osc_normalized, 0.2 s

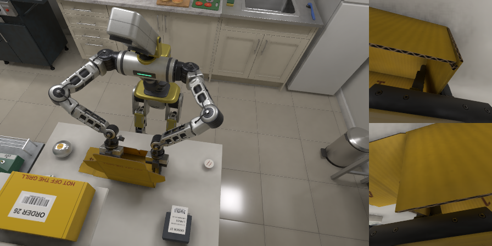R 498 -105 31, 55 1 -84, -1 100 0, 2. L 475 140 30, 34 0 -94, 0 100 0, 22. Base. Camera 864 328 1118, -55 -8 -83, -19 98 4

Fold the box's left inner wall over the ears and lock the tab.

[0.000, 0.000, 0.000, 0.000, 0.000, 0.000, 1.00, -0.001, 0.002, 0.000, 0.000, 0.000, 0.000, 0.61, 0.000, 0.000, 0.000]
